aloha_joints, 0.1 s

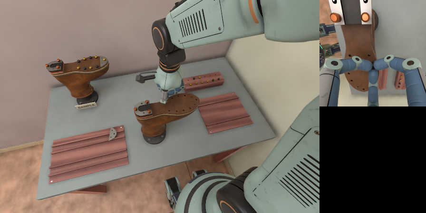R joints -14 1 122 -3 49 47, 346 88 273, 0 0 -100, 86 -51 0, 6, tips 0 -10 132, 11 5 132, -9 6 132. Torso joints 270. Base. Head -14 60. Camera 37 194 747, 49 -12 -86, -24 -97 0
[-0.249, 0.019, 2.127, -0.047, 0.853, 0.817, 0.04, 0.000, -0.010, 0.132, 0.011, 0.005, 0.132, -0.009, 0.006, 0.132, 0.270, 0.000, 0.000, 0.000, -0.246, 1.043]

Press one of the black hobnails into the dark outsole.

[-0.267, 0.024, 2.146, -0.048, 0.837, 0.822, 0.16, 0.000, 0.013, 0.110, -0.020, -0.010, 0.094, 0.019, -0.013, 0.095, 0.270, 0.000, 0.000, 0.000, -0.246, 1.043]
